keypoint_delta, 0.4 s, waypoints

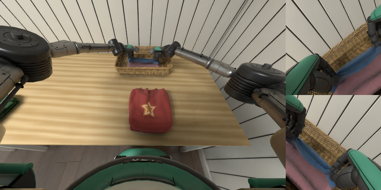R 88 422 611, -16 96 25, -18 -27 94, 0, tips 12 44 122, 17 59 126, 4 60 127, -13 50 121, -28 52 109. L -78 414 619, 14 96 26, -18 28 -94, 0, tips 19 -46 122, 15 -61 126, 3 -55 124, -12 -52 122, -27 -54 109. Base. Head 0 49. Camera 500, 0 82 57, 100 0 0

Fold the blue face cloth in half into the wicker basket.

R501514499499503483501508476t507528486i503478491m501487494r500500500l500500500 L500515498499503478499507479t501474485i504523491m501506497r500500500l500500500 B500500500 E500500
